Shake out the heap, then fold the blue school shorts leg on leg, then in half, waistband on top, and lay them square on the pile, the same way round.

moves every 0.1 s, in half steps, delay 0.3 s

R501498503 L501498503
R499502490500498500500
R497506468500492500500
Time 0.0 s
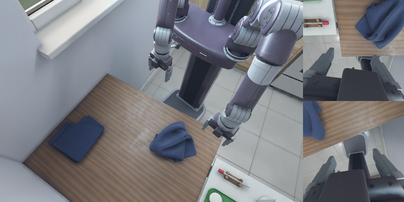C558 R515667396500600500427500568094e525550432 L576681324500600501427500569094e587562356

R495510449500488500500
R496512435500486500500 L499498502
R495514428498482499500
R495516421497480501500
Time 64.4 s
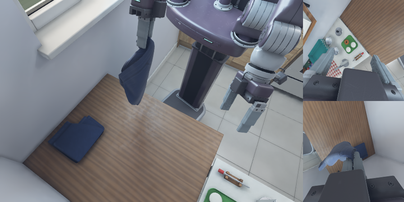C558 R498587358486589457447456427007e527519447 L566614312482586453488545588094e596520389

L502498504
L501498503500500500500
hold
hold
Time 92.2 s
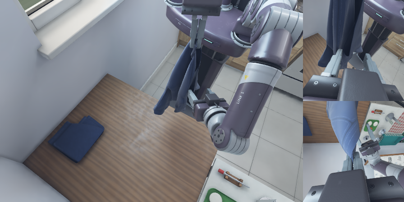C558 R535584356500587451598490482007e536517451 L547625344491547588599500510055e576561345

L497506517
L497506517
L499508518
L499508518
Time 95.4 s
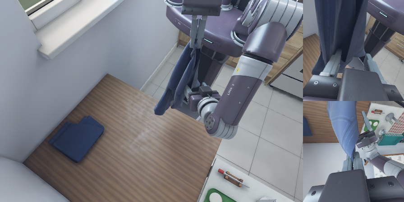C558 R535584356500587451598490482007e536517451 L546631354491547588599500510058e574558349

hold
hold
hold
hold
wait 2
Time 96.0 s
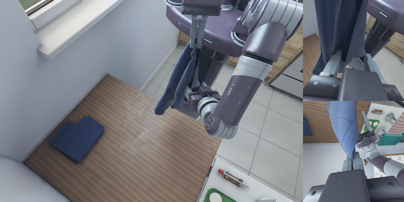C558 R535584356500587451598490482007e536517451 L546631354491547588599500510058e574558349

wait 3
L499504511500500500491
L497508517500500500482
L496508516
L496504511500500500487
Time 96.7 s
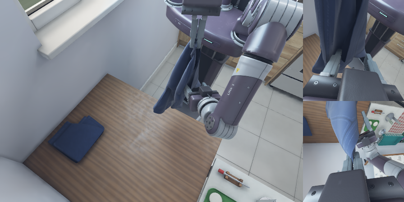C558 R535584356500587451598490482007e536517451 L546631354491547588599500510058e574558349

L498502508
L499500506
hold
hold
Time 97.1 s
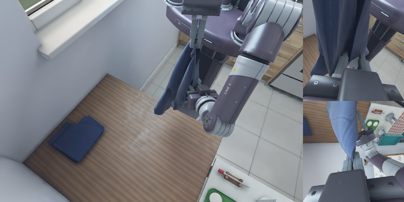C558 R535584356500587451598490482007e536517451 L545633357491547588599500510027e573558350

L500498504499500502486
hold
L498498503500500500500
hold
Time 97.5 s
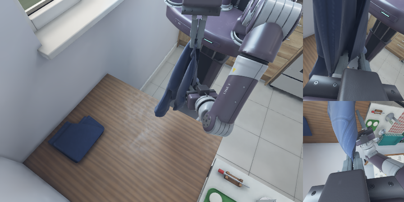C558 R535584356500587451598490482007e536517451 L545633357491547588599500510027e573558350

L498500503500500500494
L500500504500500500494
L500498504500500500495
hold
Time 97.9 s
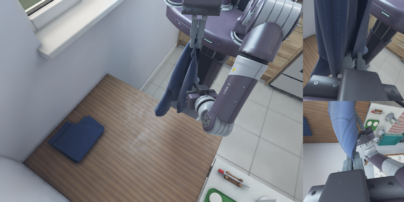C558 R535584356500587451598490482007e536517451 L545633357491547588599500510013e573558350

hold
hold
hold
hold
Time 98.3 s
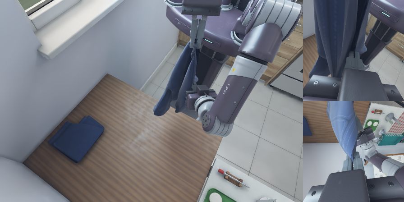C558 R535584356500587451598490482007e536517451 L545633357491547588599500510002e573558350

hold
hold
hold
hold
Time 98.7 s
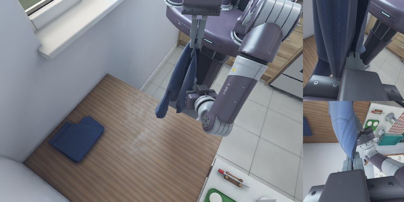C558 R535584356500587451598490482007e536517451 L545633357491547588599500510002e573558350

hold
hold
hold
hold
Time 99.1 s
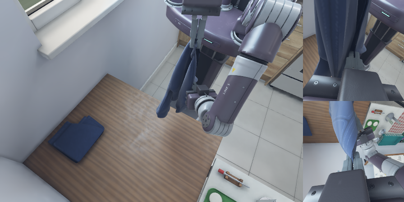C558 R535584356500587451598490482007e536517451 L545633357491547588599500510002e573558350

hold
hold
hold
hold
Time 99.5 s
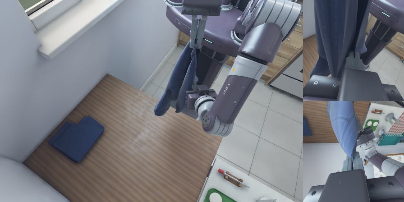C558 R535584356500587451598490482007e536517451 L545633357491547588599500510002e573558350

hold
hold
hold
hold
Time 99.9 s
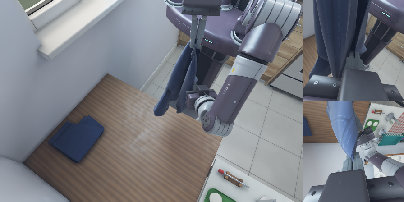C558 R535584356500587451598490482007e536517451 L545633357491547588599500510002e573558350

hold
hold
hold
hold
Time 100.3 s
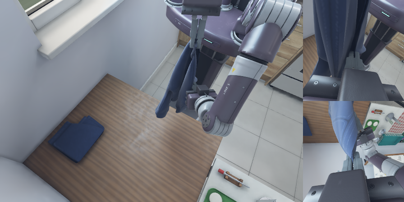C558 R535584356500587451598490482007e536517451 L545633357491547588599500510002e573558350

hold
hold
hold
hold
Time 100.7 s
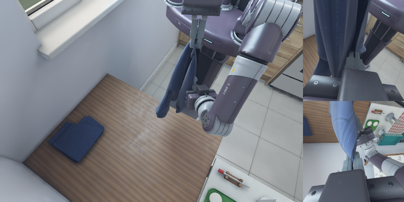C558 R535584356500587451598490482007e536517451 L545633357491547588599500510002e573558350

hold
hold
hold
hold
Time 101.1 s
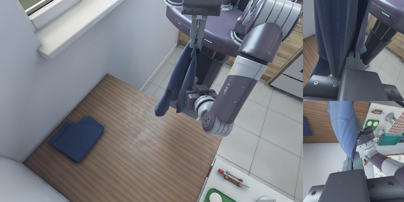C558 R535584356500587451598490482007e536517451 L545633357491547588599500510002e573558350

hold
hold
hold
hold
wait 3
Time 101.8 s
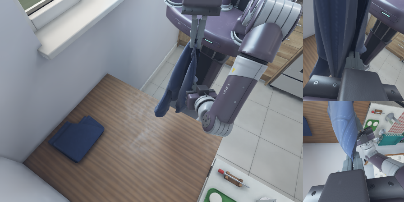C558 R535584356500587451598490482007e536517451 L545633357491547588599500510002e573558350

hold
hold
hold
R487498502499506497500 L496496495498488499500
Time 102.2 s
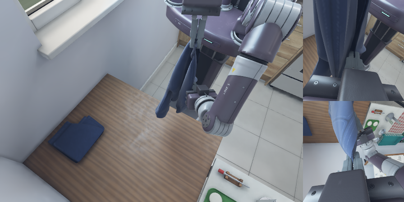C558 R535584356500587451598490482007e536517451 L545633357491547588599500510002e573558350

R473500499499512497500 L491494488498476499500
R467500497500516496500 L490492485500472500500
R469500498500516496500 L489492487499472502500
R469500498500516496500 L487492486500470500500
R468502500499514497500 L487492486500470500500
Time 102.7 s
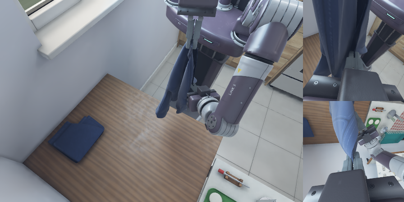C558 R531585355499587452596488475007e535517450 L543633355480547586597500523002e576557349

R469502501499514497500 L487490486500470500500
R470502499500516496500 L489492487500470500500
R470502499500516496500 L487490486499470502500
R470502499500514496500 L487490486499470502500
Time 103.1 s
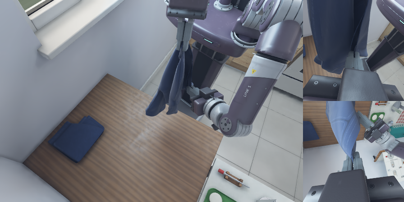C558 R525585354496588452593485466007e534518449 L541632351464547580591500541002e579555349

R472502500499514497500 L489490487500472500500
R472502500499514497500 L489492487500472500500
R472502500500516496500 L489490487500470500500
R473502499500516496500 L489490487500470500500
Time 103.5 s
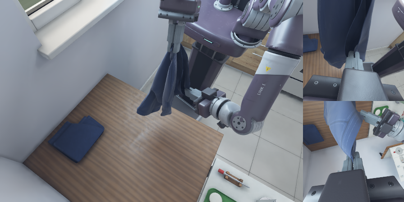C558 R518587352494588453587482455007e532519446 L538630347445547569579500562002e584551350

R475504500498514496500 L488490489500472500500
R474504501498514496500 L489490487500472500500
R476502502500514496500 L489490487498470499500
R477502501500514496500 L488490489498470499500
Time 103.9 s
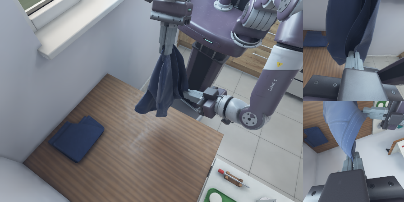C558 R513587351492588454582480447007e531520445 L536629344434547558566500575002e587548351

R477504501498514496500 L490490490499470502500
R477504501498514496500 L490490490499470502500
R477504501498514496500 L490490490497472498500
R477504501498514496500 L488490489495472497500
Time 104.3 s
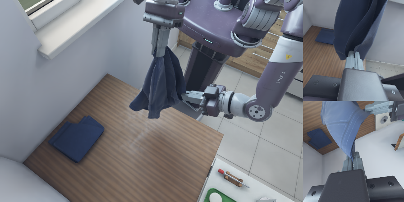C558 R507589351490588454575476438007e529521443 L533627340422547540546500589002e590543355

R477504501499514495500 L490490490492472498500
R477504501499512495500 L490490490492472498500
R478506499498512496500 L490490490492472498500
R478506499499512497500 L492490491490472497500
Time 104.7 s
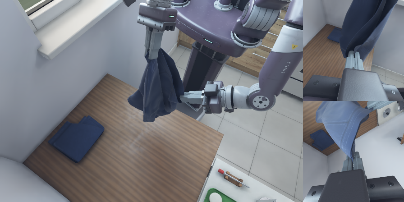C558 R503590350488588454568474432007e527521442 L531625338416549524529502596002e590540359

R479506500499514497500 L492490491491472495500
R479506500498514496500 L492488491493472496500
R479506500498512496500 L491488492492472498500
R479506500499512495500 L491488492492472498500
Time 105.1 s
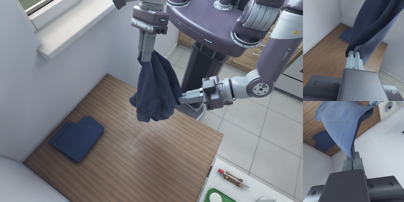C558 R498592349487588455561471426007e525523439 L529624335414552504509508599002e590535365

R479508500499512495500 L492488493492472498500
R479508500498512496500 L492488493492472498500
R481508501498512496500 L492488493493470496500
R483508502498514496500 L492486493491470495500
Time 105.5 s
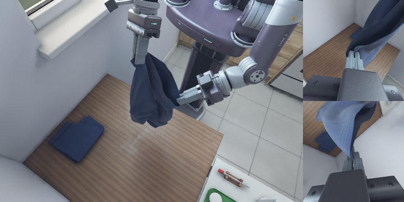C558 R494594348486588455552468421007e524524437 L528622332417553484489513599002e589531373

R485508503498514496500 L493486496490472497500
R486508504498512496500 L493488496492472498500
R488508505499512495500 L494488494492472498500
R488508505499514495500 L493486496492472498500
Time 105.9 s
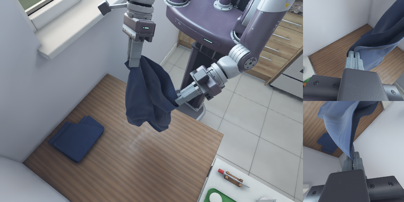C558 R489596347484588455544466417007e522526436 L526620330424554464470519593002e588529381

R489508507499514495500 L495486497492470498500
R490508510497514494500 L497486498494474494500
R491508511497514494500 L499490502495488485500
R494508510499514495500 L503492506498504476500
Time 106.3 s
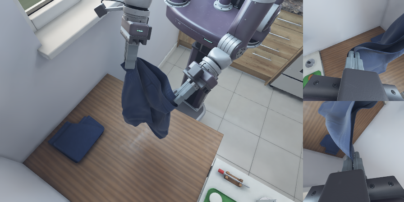C558 R487598347483588456534463413007e521527435 L524618329434553447452525584002e586528388

R494510510499514495500 L505494507500512472500
R494510510499514495500 L508494507500514472500
R494510510500514493500 L508494507500516472500
R495510513500516493500 L508492507502516471500
